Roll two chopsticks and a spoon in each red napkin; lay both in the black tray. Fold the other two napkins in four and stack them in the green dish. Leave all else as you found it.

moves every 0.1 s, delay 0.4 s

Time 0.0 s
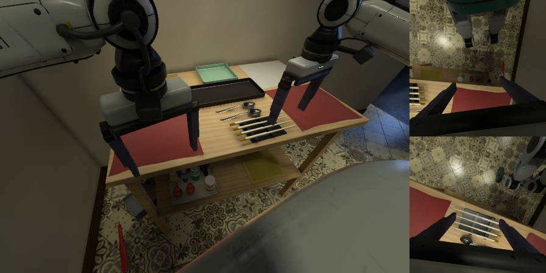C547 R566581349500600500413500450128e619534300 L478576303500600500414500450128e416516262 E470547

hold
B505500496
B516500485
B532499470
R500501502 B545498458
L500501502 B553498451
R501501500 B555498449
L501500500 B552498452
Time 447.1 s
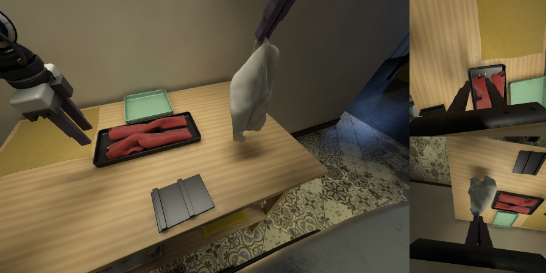C546 R531525350483588544407500464003e602509305 L417580329501599511464490593045e387520252 E480546

L512495500501500497500
L521492500503501494500
L529489500504501491500
L533487500505501489500
L535486500505502489500
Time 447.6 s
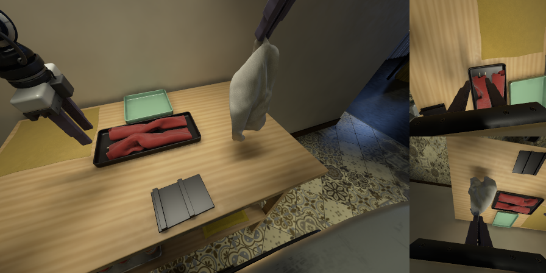C546 R531525350483588544407500464003e602509305 L419579329503599512464490593045e387520252 E480546

L535486500505502489500
L535486500504502489503
L535486500504501489500
L535486500505501489500
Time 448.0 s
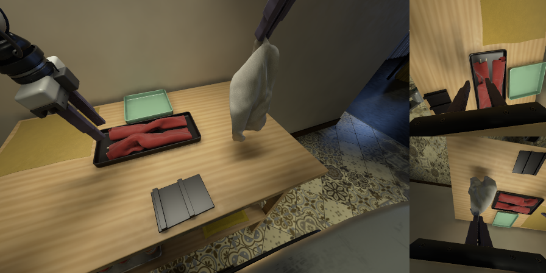C546 R531525350483588544407500464003e602509305 L433574329517597519464488593045e385520251 E480546

L534485500505502489500
L535485500505502489500
L535485500505502489500
L535485500505502489500
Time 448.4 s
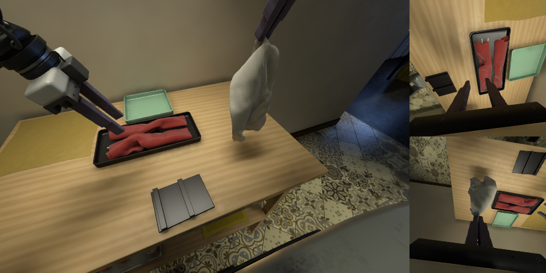C546 R531525350483588544407500464003e602509305 L446569329531592524464488593046e385521251 E480546

L534485500504501489500
L534485499504501489500
L534484500505502488500
L535485500505502489500
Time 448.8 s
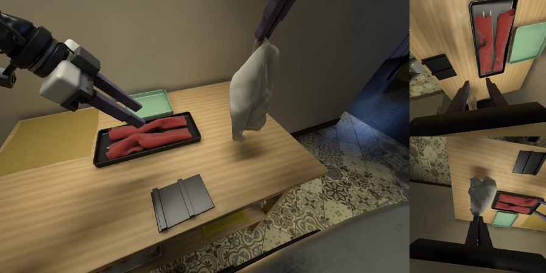C546 R531525350483588544407500464003e602509305 L463561329548582530465486593048e385523251 E480546

L533485500505501489500
L530486499504501490500
L522489499503501493500
L514493499502501495500
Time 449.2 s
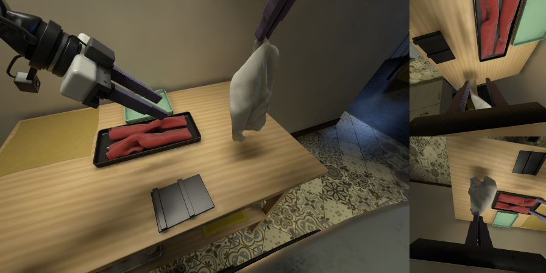C546 R531525350483588544407500464003e602509305 L476555329560573534464486592048e386525253 E480546

L507497500e500499500
hold
L500499500501500500500
hold
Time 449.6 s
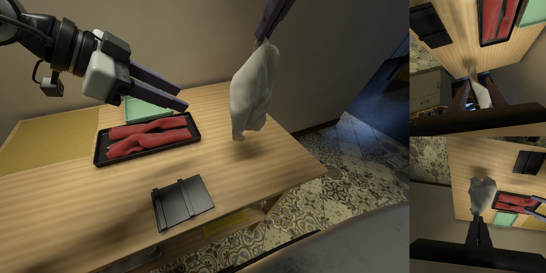C546 R531525350483588544407500464003e602509305 L488550328568563537464486592048e387527255 E480546

hold
R500500500500498500500
R500500500500495500500
R500500500500490500500
